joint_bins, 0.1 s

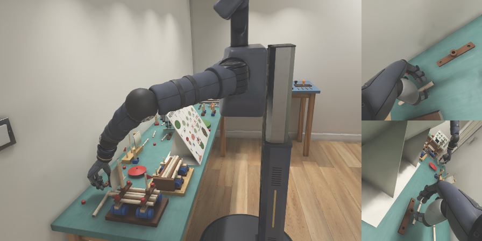R joints 57 59 -80 70 131 -70 -102, 487 -329 76, -1 18 -98, -6 98 18, 28, tips 15 25 125, 24 68 125, 7 68 125, -10 40 66, -21 39 60. L joints 86 47 -122 84 66 -40 61, 579 307 50, -23 -3 -97, -97 -10 23, 21, tips 15 -29 124, 24 -64 125, 6 -65 126, -10 -40 66, -22 -39 60. Torso joints 726. Base. Camera 31 1064 620, 25 -91 -33, -97 -24 -7

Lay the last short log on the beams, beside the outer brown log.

128 128 128 128 128 128 128 74 128 128 128 128 128 128 128 128 128 128 128 128 128 128 128 123 126 128 124 127 132 127 55 128 128 128 128 128 128 128 128 128 128 128 128 128 128 128 128 128 128 128
